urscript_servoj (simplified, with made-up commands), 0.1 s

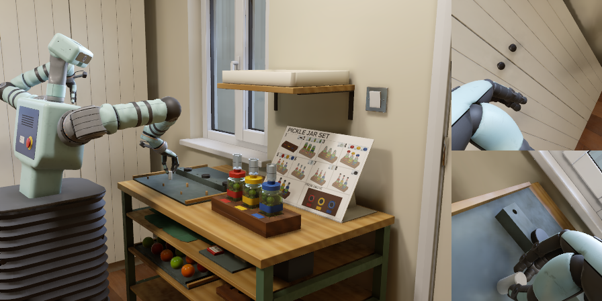R joints 105 29 -102 93 -146 75 -99, 550 19 47, 0 -1 -100, 100 1 0, 12, tips 13 27 104, 20 51 105, 6 52 105. L joints 125 127 -78 132 -161 155 -160, 305 469 345, 0 -1 -100, -41 -91 1, 81, tips 13 10 103, 18 -89 104, 3 -90 105. Torso joints 200. Base. Camera -505 -1668 525, 62 76 -19, 77 -63 -1
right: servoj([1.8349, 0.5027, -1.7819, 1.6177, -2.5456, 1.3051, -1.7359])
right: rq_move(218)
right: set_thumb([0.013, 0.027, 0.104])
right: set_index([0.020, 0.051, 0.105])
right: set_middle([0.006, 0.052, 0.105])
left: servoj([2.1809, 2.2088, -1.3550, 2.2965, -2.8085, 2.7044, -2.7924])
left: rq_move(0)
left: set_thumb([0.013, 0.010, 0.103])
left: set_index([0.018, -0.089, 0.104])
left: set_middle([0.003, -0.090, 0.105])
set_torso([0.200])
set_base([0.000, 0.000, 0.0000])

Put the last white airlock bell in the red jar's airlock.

right: servoj([1.8623, 0.5254, -1.7737, 1.6410, -2.5215, 1.3151, -1.7510])
right: rq_move(255)
right: set_thumb([0.013, 0.032, 0.103])
right: set_index([0.020, 0.049, 0.104])
right: set_middle([0.006, 0.049, 0.104])
left: servoj([2.1805, 2.2091, -1.3540, 2.2971, -2.8087, 2.7052, -2.7929])
set_base([0.000, 0.000, -0.0005])
